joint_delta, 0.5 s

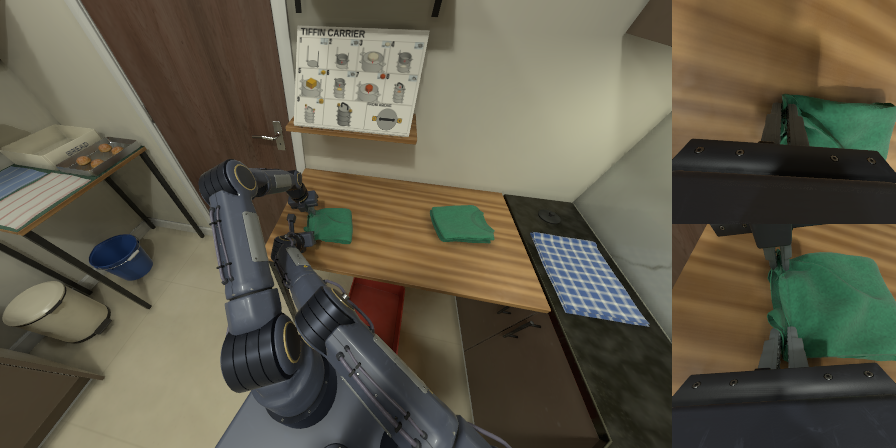R joints -73 103 -30 34 -32 39 66, 474 406 21, 76 19 -62, 42 -88 24, 8. L joints 38 50 13 69 -17 39 3, 590 461 19, 33 -11 -94, 41 -88 25, 7. Torso joints 549. Base. Head 29 49. Camera 40 41 720, 58 31 -75, 48 -88 0

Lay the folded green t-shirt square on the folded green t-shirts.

R495479500524499498493499 L495488503498506519504501 B500500500 E501500
